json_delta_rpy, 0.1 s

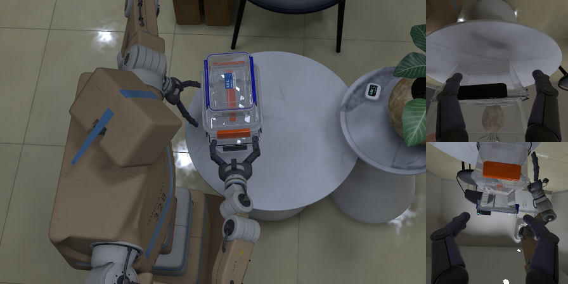R 268 201 334, -10 94 -34, -99 -13 -7, 99, tips 0 -58 146, 0 57 147. L 114 444 92, 60 2 -80, -2 100 0, 126, tips 0 75 146, 0 -74 146. Camera 368 -532 1945, -9 41 -91, 99 8 -6

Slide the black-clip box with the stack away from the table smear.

{"left": {"position": {"x": 3.7, "y": -15.0, "z": -5.8}, "rotation": {"roll": 0.1, "pitch": -1.2, "yaw": 1.9}}}
